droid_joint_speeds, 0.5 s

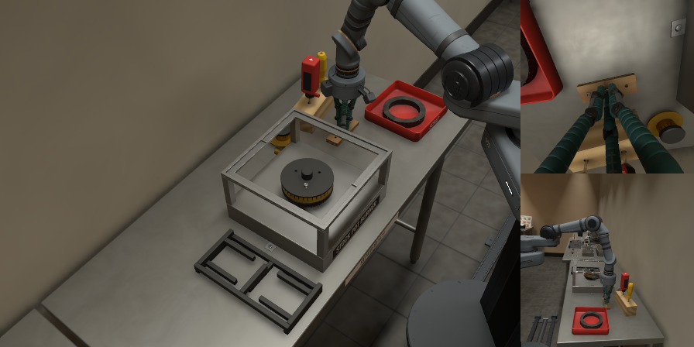R joints 26 34 64 95 -5 23 -56, 402 -405 27, 1 -1 -100, 18 98 -1, 10. Torso joints 859. Base. Camera 609 791 1087, 3 -69 -72, -100 3 -7

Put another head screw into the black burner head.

[0.00, 0.00, -0.11, 0.06, -0.02, 0.06, -0.02, 1.00, 0.000, 0.000, 0.000, 0.000]
